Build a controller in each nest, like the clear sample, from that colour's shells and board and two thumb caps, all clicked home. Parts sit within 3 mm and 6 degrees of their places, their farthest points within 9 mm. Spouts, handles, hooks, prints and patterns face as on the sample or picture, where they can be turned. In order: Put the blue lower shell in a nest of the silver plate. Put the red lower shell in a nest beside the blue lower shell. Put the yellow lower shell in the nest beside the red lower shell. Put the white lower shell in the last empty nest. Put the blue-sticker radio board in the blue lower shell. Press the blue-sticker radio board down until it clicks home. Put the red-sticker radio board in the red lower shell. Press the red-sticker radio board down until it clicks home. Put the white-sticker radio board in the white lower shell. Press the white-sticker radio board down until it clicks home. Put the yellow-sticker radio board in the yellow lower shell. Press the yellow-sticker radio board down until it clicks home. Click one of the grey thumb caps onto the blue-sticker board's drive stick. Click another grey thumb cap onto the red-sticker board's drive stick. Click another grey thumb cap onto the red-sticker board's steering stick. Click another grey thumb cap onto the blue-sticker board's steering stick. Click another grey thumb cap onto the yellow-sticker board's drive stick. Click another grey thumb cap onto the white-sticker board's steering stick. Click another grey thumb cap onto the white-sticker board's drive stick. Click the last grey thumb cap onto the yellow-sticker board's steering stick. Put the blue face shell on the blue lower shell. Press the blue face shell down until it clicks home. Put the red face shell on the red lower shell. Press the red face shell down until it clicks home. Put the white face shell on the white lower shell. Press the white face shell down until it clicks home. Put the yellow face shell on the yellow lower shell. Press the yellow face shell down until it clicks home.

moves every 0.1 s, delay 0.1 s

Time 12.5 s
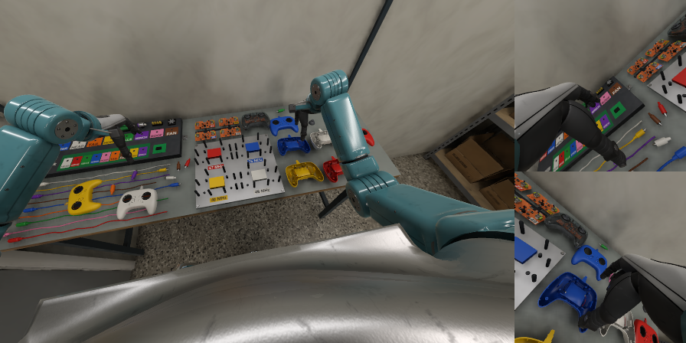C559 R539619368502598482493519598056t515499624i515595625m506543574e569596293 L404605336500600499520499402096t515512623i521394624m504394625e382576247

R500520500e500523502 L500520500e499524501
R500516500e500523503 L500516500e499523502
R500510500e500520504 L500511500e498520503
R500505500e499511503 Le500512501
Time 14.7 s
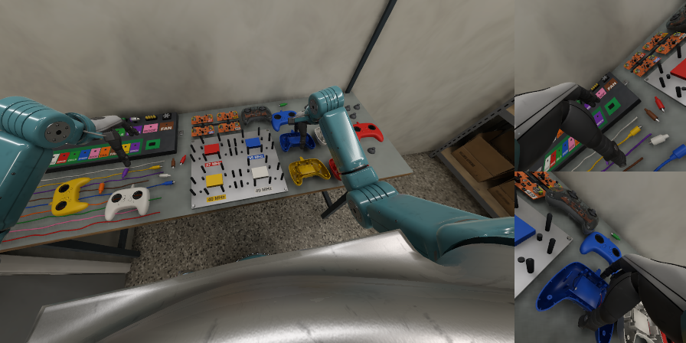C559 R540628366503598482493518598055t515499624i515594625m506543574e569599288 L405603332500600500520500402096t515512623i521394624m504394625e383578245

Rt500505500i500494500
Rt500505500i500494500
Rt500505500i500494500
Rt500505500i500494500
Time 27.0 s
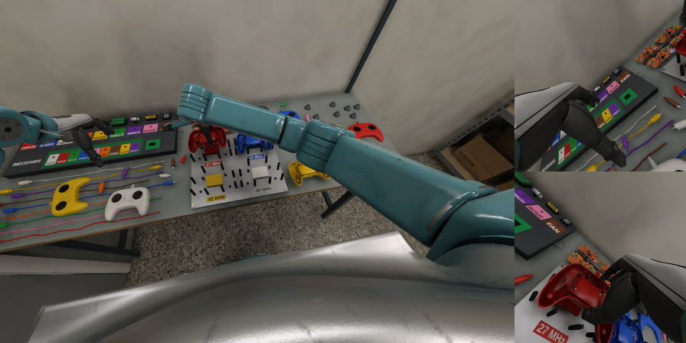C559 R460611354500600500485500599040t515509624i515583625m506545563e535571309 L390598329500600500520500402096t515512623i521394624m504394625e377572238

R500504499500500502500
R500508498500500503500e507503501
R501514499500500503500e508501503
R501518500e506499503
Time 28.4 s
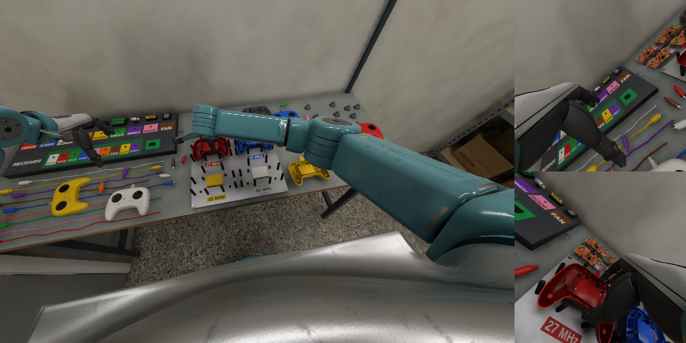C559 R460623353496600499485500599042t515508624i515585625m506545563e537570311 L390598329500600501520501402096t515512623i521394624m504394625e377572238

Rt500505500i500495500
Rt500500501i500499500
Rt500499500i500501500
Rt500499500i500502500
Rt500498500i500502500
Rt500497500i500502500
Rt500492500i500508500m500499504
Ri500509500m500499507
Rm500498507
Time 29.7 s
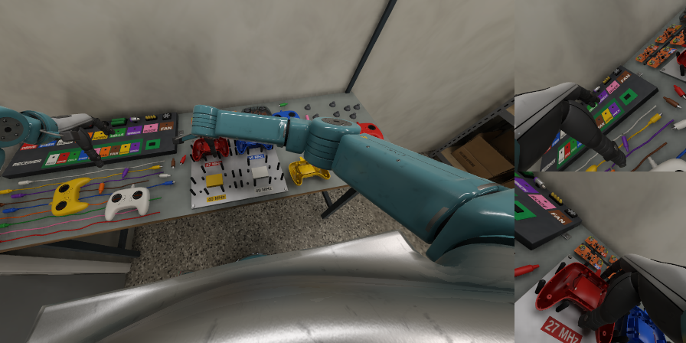C559 R460623353496600499485500599055t515499624i515595625m506543573e537570311 L390598329500600501520501402096t515512623i521394624m504394625e377572238

hold
R500495500m500500501
R500488500
R503480499
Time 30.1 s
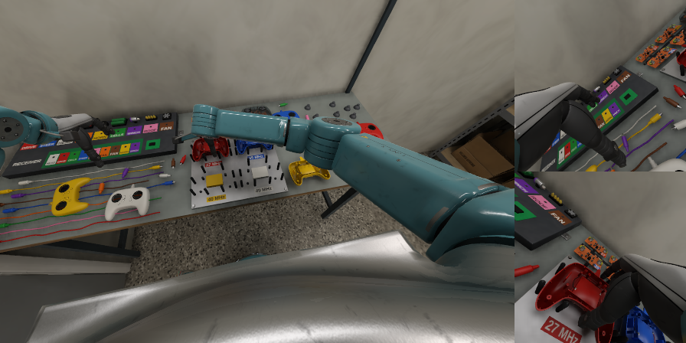C559 R460621353496600499485500599055t515499624i515595625m506544574e538569311 L390598329500600501520501402096t515512623i521394624m504394625e377572238

R508474498
R520474496499500499500
R534481492498499499500e535495510
R544490489498499499500e545499508
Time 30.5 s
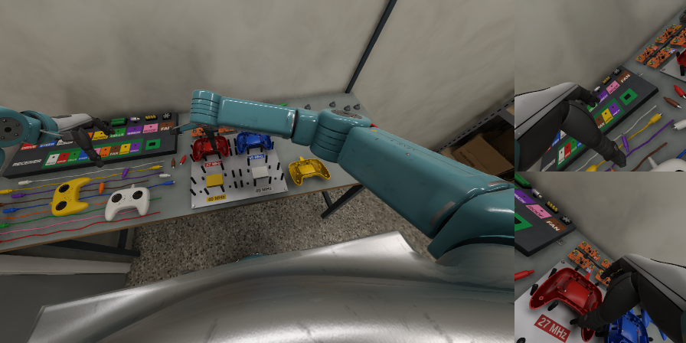C559 R464612352496600499485501599055t515499624i515595625m506544574e542567314 L390598329500600501520501402096t515512623i521394624m504394625e377572238

R549497487497500498500e548502504
R550500487496500498500
R551501487496499498500
R551501487496499498500
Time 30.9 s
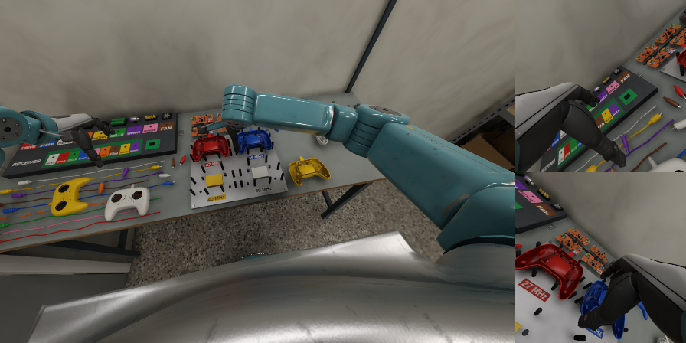C559 R484609347498600496484504599055t515499624i515595625m506544574e562567316 L390598329500600501520501402096t515512623i521394624m504394625e377572238

R551501487496499498500
R551501488496499498500e548494488
R550500488497500498500e548491486
R550500487497500498500
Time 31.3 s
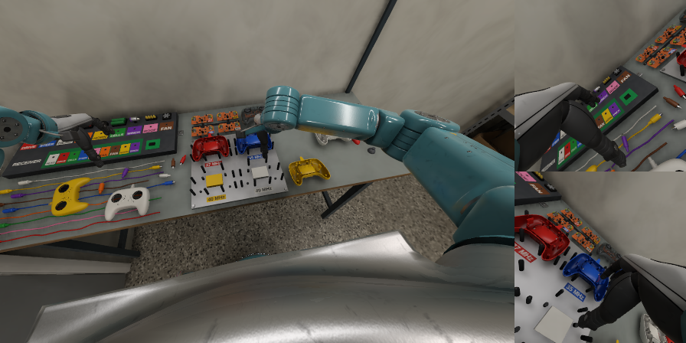C559 R506609342501600491482509598055t515499624i515595625m506544574e583567312 L390598329500600501520501402096t515512623i521394624m504394625e377572238

R550501487496499499500
R550501488496499499500
R550501488497500498500
R546505489498500498500
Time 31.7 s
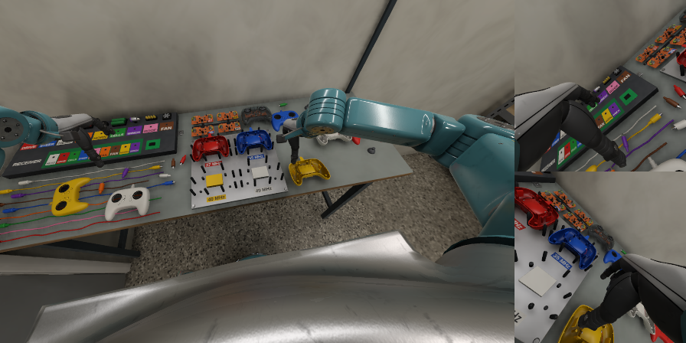C559 R528610337502599486482514597055t515499624i515595625m506544574e603563303 L390598329500600501520501402096t515512623i521394624m504394625e377572238

R540511490498499499500
R529515493498500499500
R515517496
R504515499
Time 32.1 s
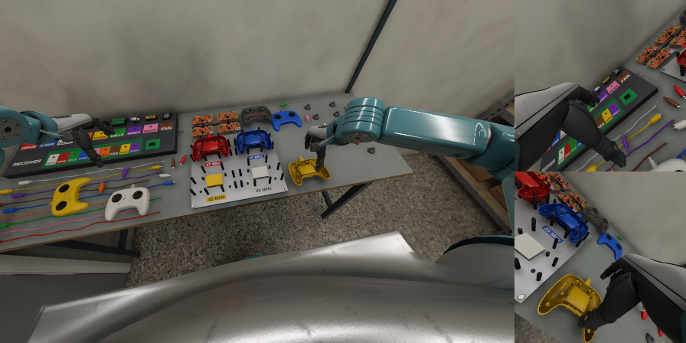C559 R545613333504599484482517597055t515499624i515595625m506544574e617558292 L390598329500600501520501402096t515512623i521394624m504394625e377572238

hold
hold
hold
R500506501
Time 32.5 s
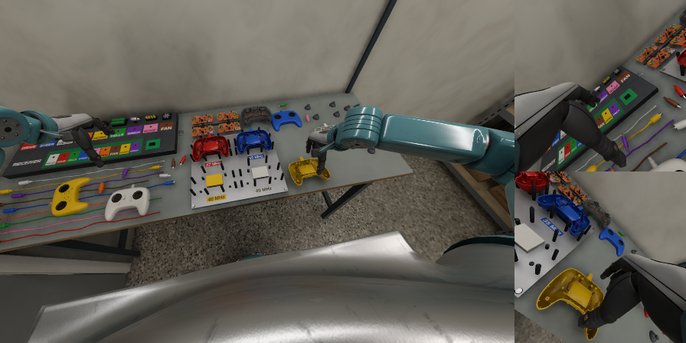C559 R546617332504598483482517597055t515499624i515595625m506544574e617559291 L390598329500600501520501402096t515512623i521394624m504394625e377572238

R500512502499499500500
R500519501
R500521501e498505500
R500518501
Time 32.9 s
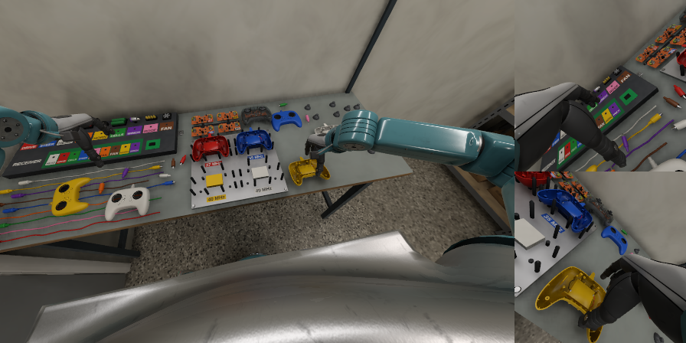C559 R546622333505598482481518596055t515499624i515595625m506544574e617561291 L390598329500600501520501402096t515512623i521394624m504394625e377572238

R500512500
R500506499
hold
hold
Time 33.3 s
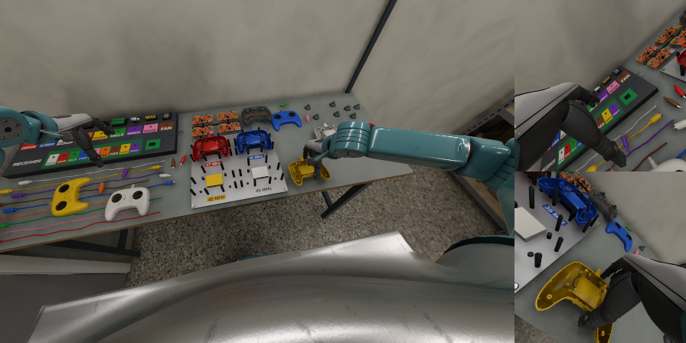C559 R546627333505598482481518596055t515499624i515595625m506544574e616562291 L390598329500600501520501402096t515512623i521394624m504394625e377572238

Rt500503500i501497500
Rt500505500i501495500
Ri500495500
Rt500505500i500495500
Rt500505500i500494500
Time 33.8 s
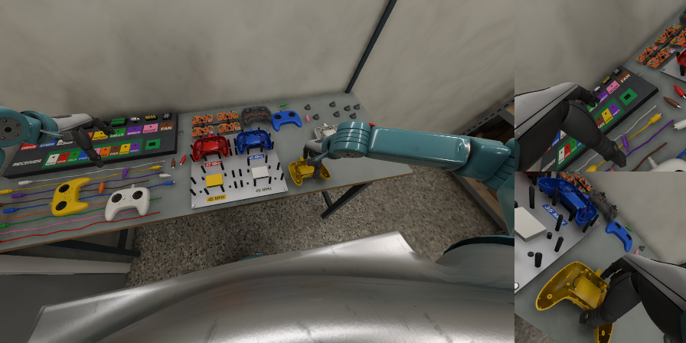C559 R546627333505598482481518597047t515504624i515589625m506544574e616562291 L390598329500600501520501402096t515512623i521394624m504394625e377572238

Rt500505500i500495500
Rt500504500i500495500
Rt500502500i500497500
Rt500506500i500493500m500500498
Rt500511500i500489500m500500497
R500499500m500500497
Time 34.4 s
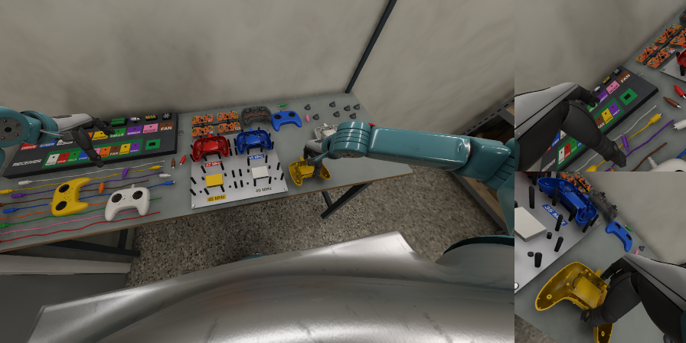C559 R546627333505598482481518597042t515507624i515584625m506544573e616562291 L390598329500600501520501402096t515512623i521394624m504394625e377572238

R500493500t501512500i501489500m500500497
R500484500m500500497
R499472500m500500497
R497463500t500511499m500500497
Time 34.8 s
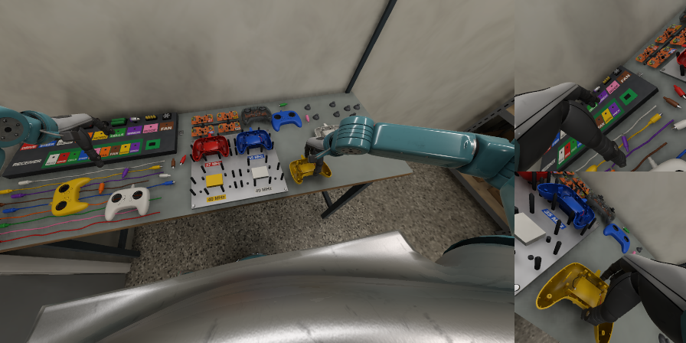C559 R546621333505598483481518597040t516509625i515584626m506544569e617560291 L390598329500600501520501402096t515512623i521394624m504394625e377572238

R485465498501500501500
R471473496502501501500m500500497
R457482494502501500500e468511530
R448490493503500500500m500500497e457515533
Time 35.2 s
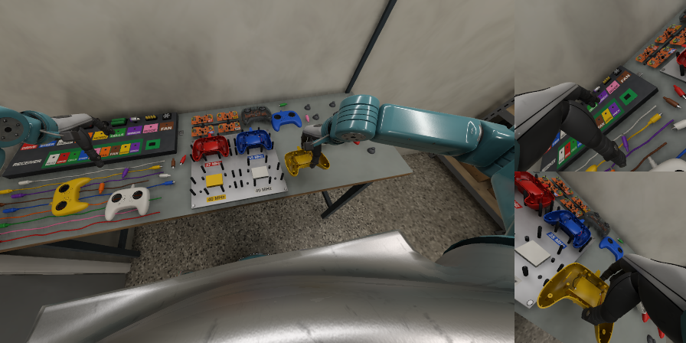C559 R535609331503599485482516597039t515509624i515584626m506544566e609561299 L390598329500600500520501402096t515512623i521394624m504394625e377572238

R445494492503500501500e451517531
R445496492504501501500e447517527
R445497492504501501500m500501498e444515523
R444497492504501501500e442512518
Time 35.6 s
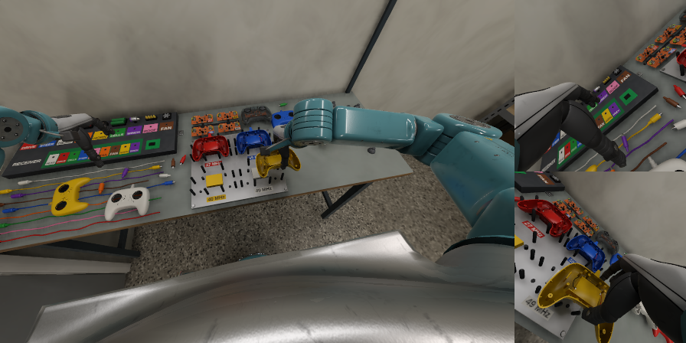C559 R511607328502599490483510598039t515510624i515584626m506544563e587567310 L390598329500600500520500402096t515512623i521394624m504394625e377572238

R445498491504501501500e442509514
R445497491504500501500e442506510
R445498492504500501500e442503505
R445498492503500501500e444495504
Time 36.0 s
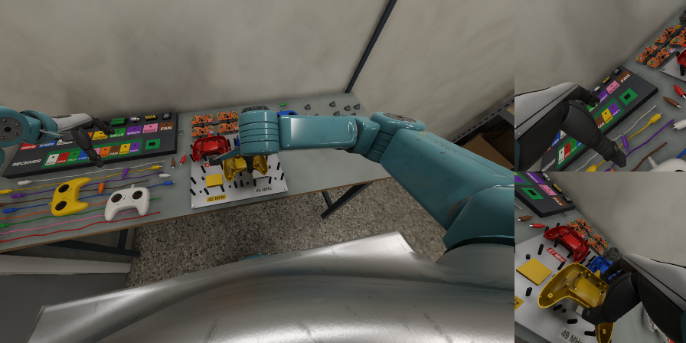C559 R487606324501600496483505599040t515510624i515584626m506545562e562570315 L390598329500600500520500402096t515512623i521394624m504394625e377572238

R448502492503501501500e449489502
R454507493503501501500e456494497
R469512496e472502494
R484515497e487506495
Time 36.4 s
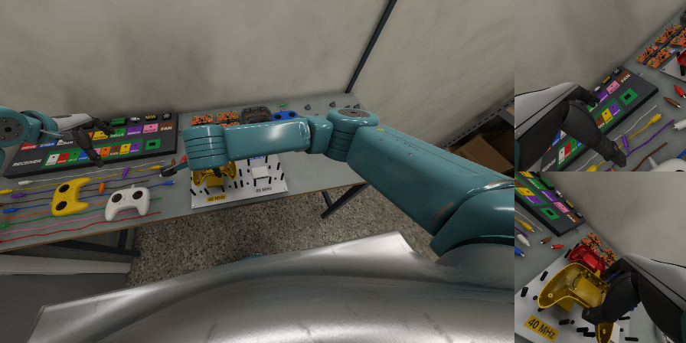C559 R469608321501600499485501599040t515510624i515584626m506545562e543568314 L390598329500600500520500402096t515512623i521394624m504394625e377572238

R495510499
R499504500
hold
hold
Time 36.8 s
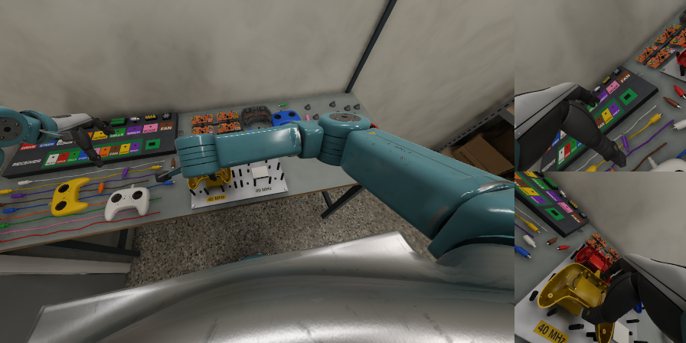C559 R467611321500600499485501599040t515510624i515584626m506545562e542569313 L390598329500600501520501402096t515512623i521394624m504394625e377572238

R501503499501499502500
R501507498501499504500
R501513498501500504500
R500518499
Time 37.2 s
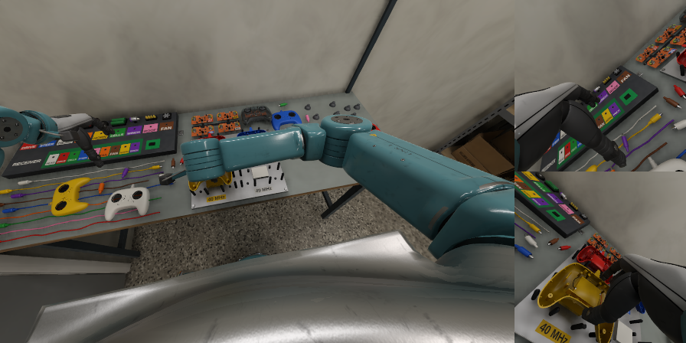C559 R467614320496600501484499599040t515510624i515584626m506545562e544571312 L390598329500600501520501402096t515512623i521394624m504394625e377572238

R500520500500500501500
R500517501
R501513500
R500508500
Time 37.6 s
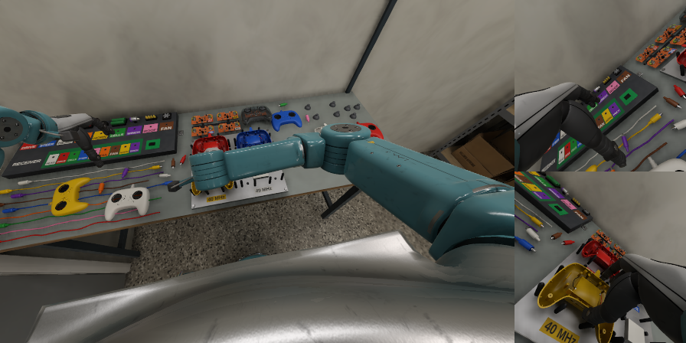C559 R467621320495600501484499599040t515510624i515584626m506545562e546575311 L390598329500600501520501402096t515512623i521394624m504394625e377572238

R500504500
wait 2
Rt501507500i501492500
Rt500502500i500497500
Rt500499500i500501500
Rt500499500i500501500
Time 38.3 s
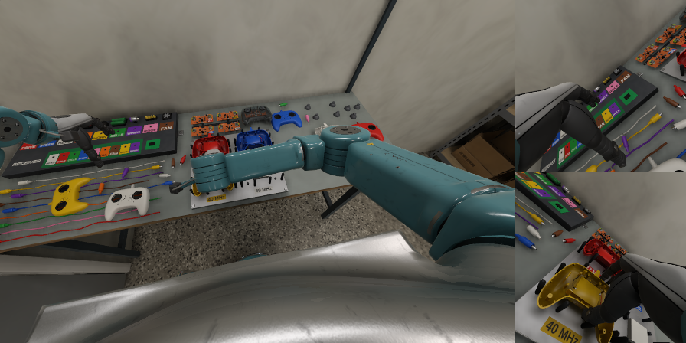C559 R467622320495600501484499599041t515509624i515584626m506545562e546575310 L390598329500600501520501402096t515512623i521394624m504394625e377572238

Rt500498500i500502500
Rt500498500i500502500
Rt500494500i500506500m500500502
Rt500492500i500509500m500499506
Ri500507500m500498507
Rm500499507
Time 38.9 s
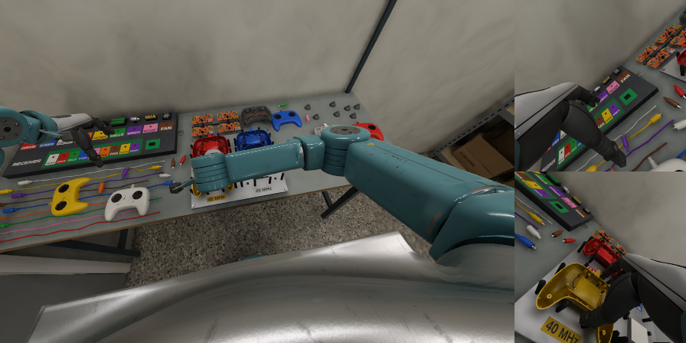C559 R467622320495600501484499599054t515500624i515594626m506544567e546575310 L390598329500600501520501402096t515512623i521394624m504394625e377572238

Rm500500506
hold
Rm500500503
hold
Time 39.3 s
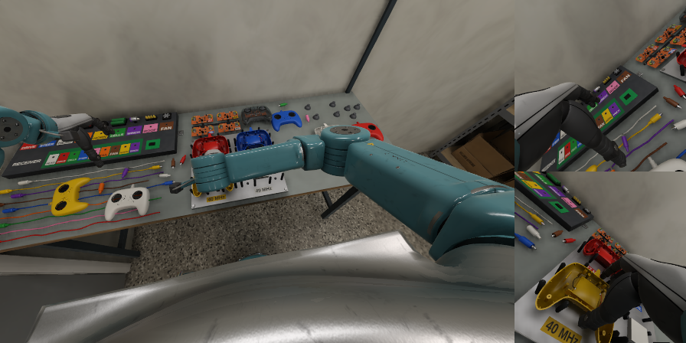C559 R467622320495600501484499599055t515499624i515595626m506543573e546575310 L390598329500600501520501402096t515512623i521394624m504394625e377572238

R500498500m500500501
R500492500
R501484500
R505476502e503487508
R512473506
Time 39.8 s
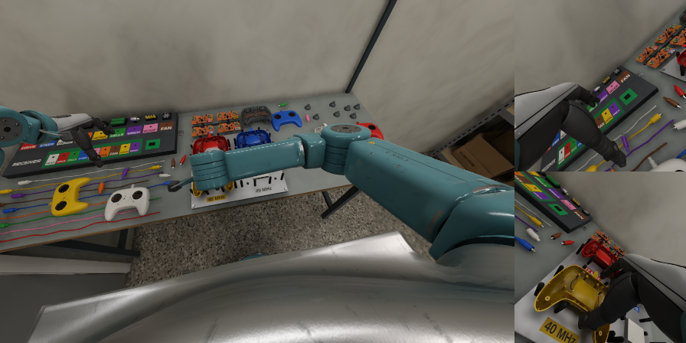C559 R467618320495600500484499599055t515499624i515595626m506543574e546572312 L390598329500600501520501402096t515512623i521394624m504394625e377572238

R525478513499500499500
R537486519498500499500
R544493522498500499500
R546498523498500499500e548491503
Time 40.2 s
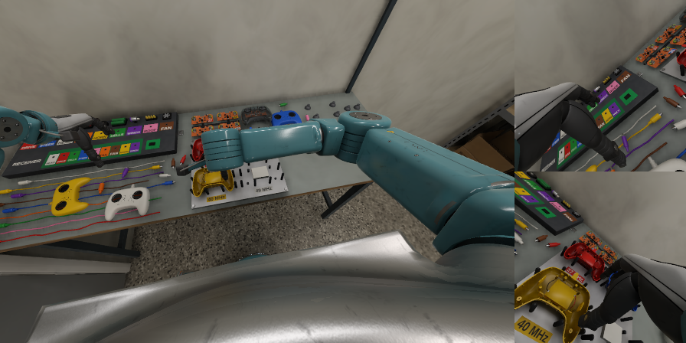C559 R479609327496600499484500599055t515499624i515595626m506543574e560569315 L390598329500600501520501402096t515512623i521394624m504394625e377572238

R547500523497500499500e549489500
R547500523497500499500e548490496
R547500523498500498500e545490492
R546500523498500498500e543489490
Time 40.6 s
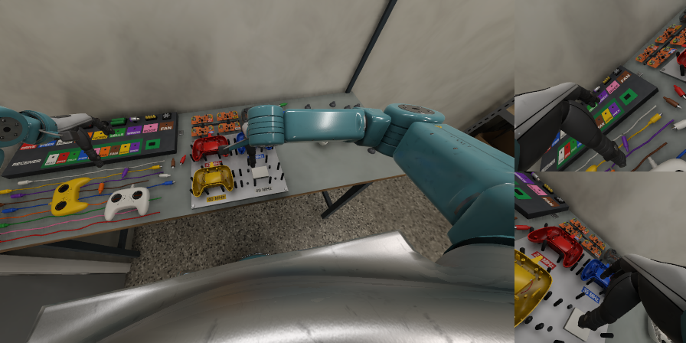C559 R499609337497600495484504599055t515499624i515595626m506543574e581564314 L390598329500600501520501402096t515512623i521394624m504394625e377572238

R546500523497500499500e541488488
R547501523497500499500e539488486
R547500523498500499500
R546499523498500499500
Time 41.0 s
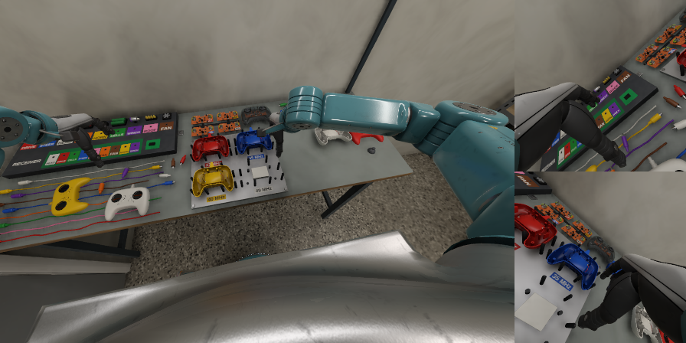C559 R519609347499600492484508598055t515499624i515595626m506543574e598559308 L390598329500600501520501402096t515512623i521394624m504394625e377572238

R546500523497500498500
R547500523
R547500523498500499500
R547500523497500499500
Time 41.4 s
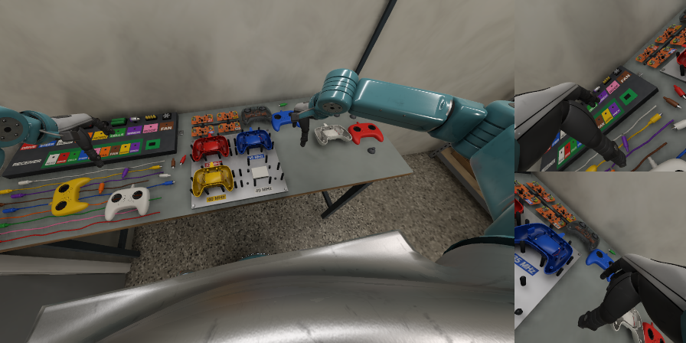C559 R537609355501599489484511598055t515499624i515595626m506543574e606556304 L390598329500600501520501402096t515512623i521394624m504394625e377572238

R546500523e514489490
R546500523498500499500e512489491
R547501523498500499500
R546503523498500499500
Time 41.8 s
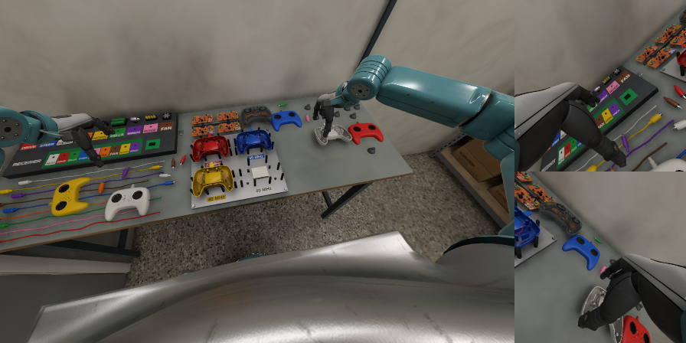C559 R557609365502599485484515597055t515499624i515595626m506543574e613552299 L390598329500600501520501402096t515512623i521394624m504394625e377572238

R540508520
R533513516499500499500
R520517509
R508517504
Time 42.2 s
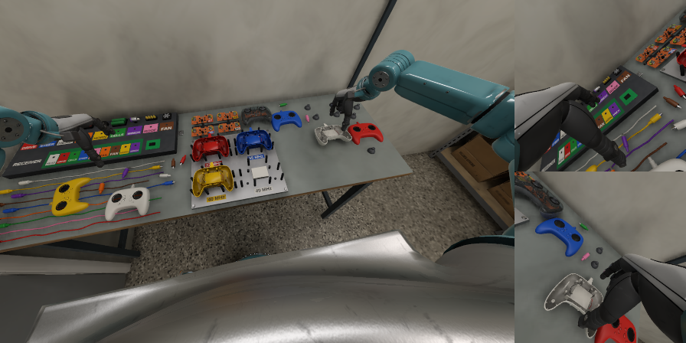C559 R575613375503598482484518597055t515499624i515595626m506543574e614552298 L390598329500600501520501402096t515512623i521394624m504394625e377572238

R501511501
hold
hold
hold
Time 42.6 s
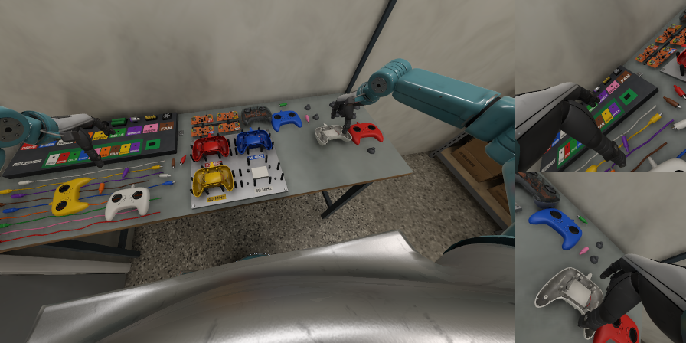C559 R576617375504598482484518597055t515499624i515595626m506543574e614553298 L390598329500600501520501402096t515512623i521394624m504394625e377572238

R499506501
R498512501501501499500
R498518501
R498521500
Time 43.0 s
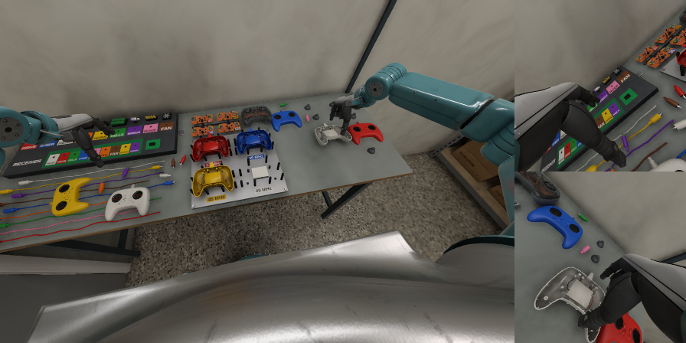C559 R575620375504598483485517597055t515499624i515595626m506543574e613554298 L390598329500600501520501402096t515512623i521394624m504394625e377572238

R499519500
R500513500
R500506500
hold
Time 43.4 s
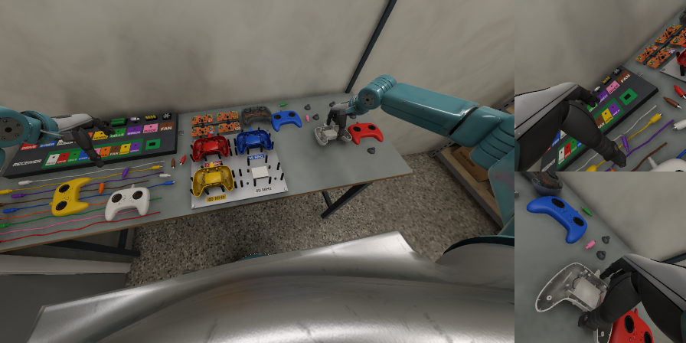C559 R575627376504598483485517597055t515499624i515595626m506543574e611557298 L390598329500600501520501402096t515512623i521394624m504394625e377572238

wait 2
Rt500505500i500497500
hold
Rt500505500i500497500
Rt500505500i500497500
Rt500505500i500497500
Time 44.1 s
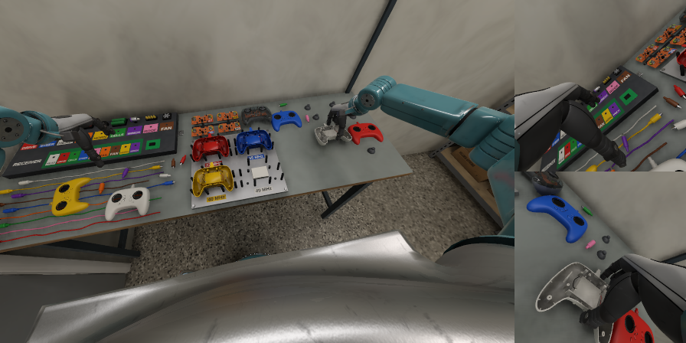C559 R575627375504598483485517597048t515505624i515591626m506543574e611557298 L390598329500600501520501402096t515512623i521394624m504394625e377572238

Rt500505500i500497500
Rt500504500i500497500
Rt500504500i500497500
Rt500501500i500499500
Rt500505500i500495500m500500498
Rt500509500i500491500m500500497
Rt500510500m500500497
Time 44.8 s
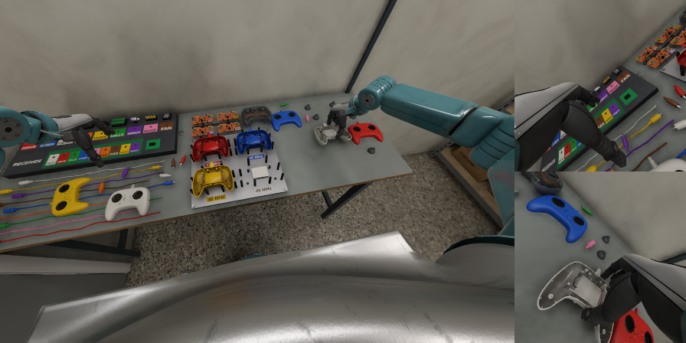C559 R575627375504598483485517597041t515509624i515588626m506543573e611557298 L390598329500600501520501402096t515512623i521394624m504394625e377572238

R500496500t501511499i501490500m500500497
R500490500i501490500m500500497
R500480500i501489500m500500497
R500469500m500500497e506485500
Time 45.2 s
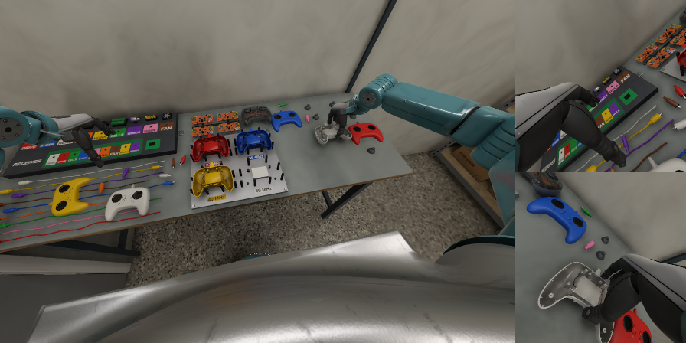C559 R575625375504598483485517597039t516512624i515587626m506543569e612556298 L390598329500600501520501402096t515512623i521394624m504394625e377572238

R495464497
R486468491501500501500m500500497
R474477483502500501500
R464485476502500500500t499509500m500500497
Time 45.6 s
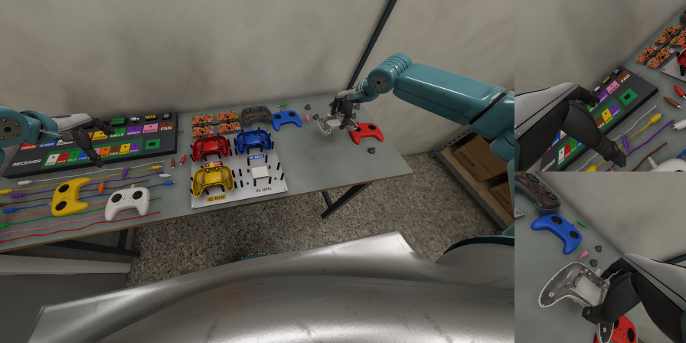C559 R571611373504599485485516598038t516512624i515586626m506544566e615550297 L390598329500600501520501402096t515512623i521394624m504394625e377572238

R457491472502500500500
R456495471502500501500
R456497471503500501500t501510499m500501499
R456498472503500501500e489505510
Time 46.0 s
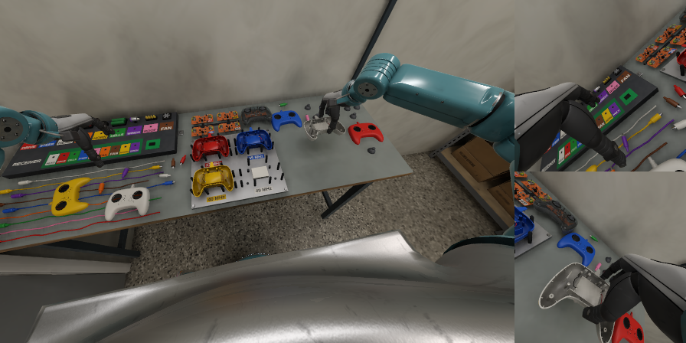C559 R553607361503599488485512598038t515512625i516586626m506544564e614552298 L390598329500600500520500402096t515512623i521394624m504394625e377572238

R455498471503500501500
R456497471503500501500
R456498471503500501500
R456498471503500501500
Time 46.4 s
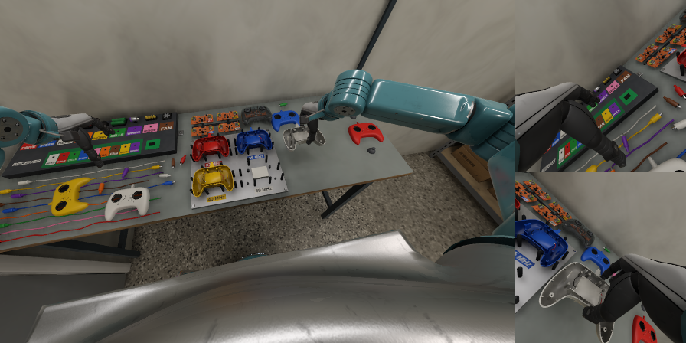C559 R535606349502600494485506599038t515512624i516586626m506544563e606556304 L390598329500600500520500402096t515512623i521394624m504394625e377572238

R456498471503500501500e468512519
R456498471e463512519
R457501473502500500500e460513517
R461505475502500500500e460514513
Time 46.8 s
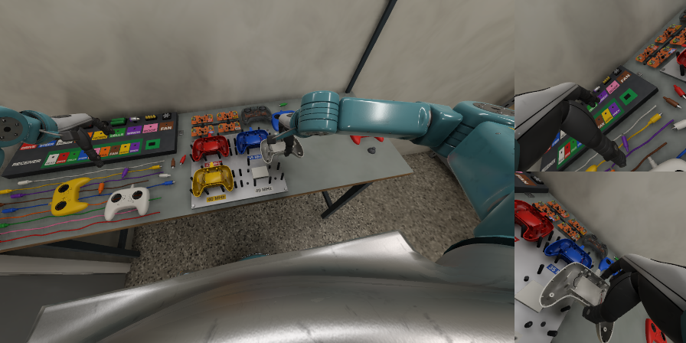C559 R518605337501600497485503599038t515512624i516586626m506544563e595560310 L390598329500600500520500402096t515512623i521394624m504394625e377572238

R470510480e469514508
R483514489501500501500e482512502
R493513496
hold
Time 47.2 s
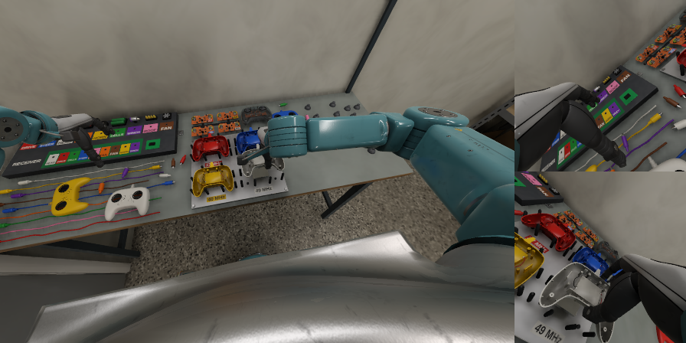C559 R505610329500600500485500599038t515512624i516586626m506544563e582567313 L390598329500600500520500402096t515512623i521394624m504394625e377572238

R500502499
hold
R500500500
R500502500
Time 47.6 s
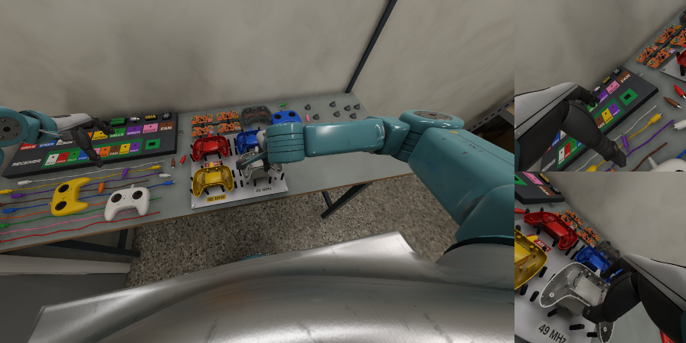C559 R505611329500600500485500599038t515512624i516586626m506544563e582567313 L390598329500600501520501402096t515512623i521394624m504394625e377572238

R501505498501500502500
R502511497
R502517497501501502500
R501520499
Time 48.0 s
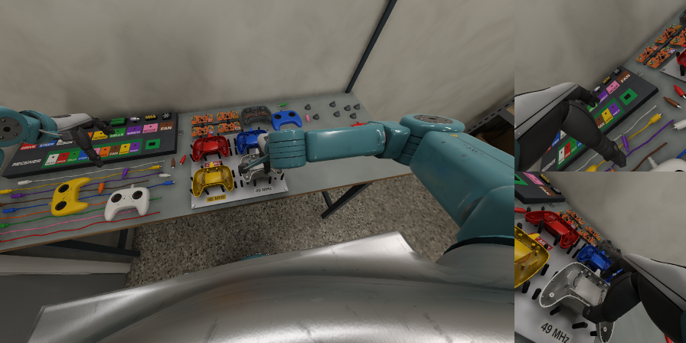C559 R505615328498600501486498599038t515512624i516586626m506544563e583570311 L390598329500600501520501402096t515512623i521394624m504394625e377572238

R500518500
R500514500
R500511499
R500507499
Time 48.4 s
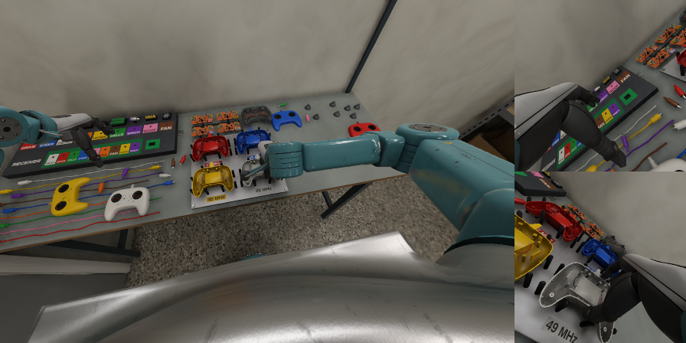C559 R506622328497600501486498599038t515512624i516586626m506544563e584573309 L390598329500600501520501402096t515512623i521394624m504394625e377572238

hold
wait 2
Li499500500m500507500
Li497500500m500533494
Li495500500m501555473
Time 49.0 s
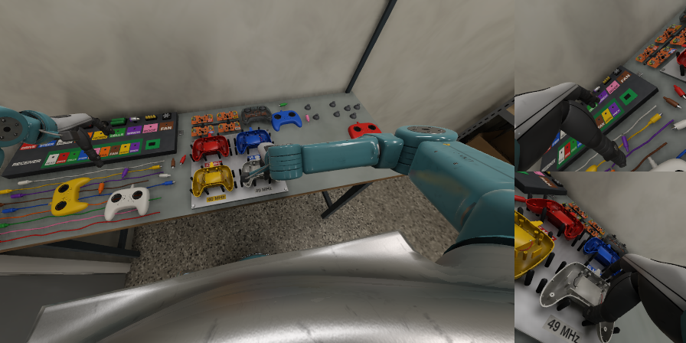C559 R505622328497600501486498599038t515512624i516586626m506544563e584573309 L390598329500600501520501402096t515512623i520394624m504405625e377572238

Li495500500m502551457
Lm501528460
Lm501509478
hold
